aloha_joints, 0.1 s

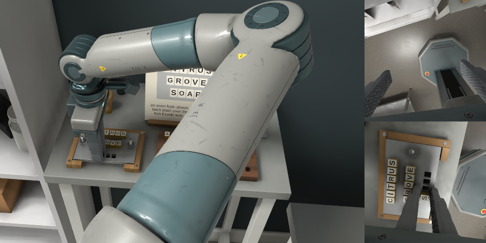R joints 105 24 -114 115 -85 68 -11, 520 -78 932, 0 0 -100, -99 -14 0, 19. L joints -31 140 75 132 139 -82 82, 331 162 1233, 0 0 -100, 0 -100 0, 128. Torso joints 710. Camera 6 -332 1611, 69 9 -72, 19 -98 6
[-0.547, 2.441, 1.306, 2.309, 2.428, -1.423, 1.432, 1.00, 1.826, 0.426, -1.993, 1.999, -1.486, 1.191, -0.199, 0.15, 0.710]

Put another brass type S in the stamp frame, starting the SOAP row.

[-0.547, 2.441, 1.306, 2.309, 2.428, -1.423, 1.433, 1.00, 1.829, 0.426, -1.990, 1.998, -1.480, 1.194, -0.200, 0.23, 0.710]
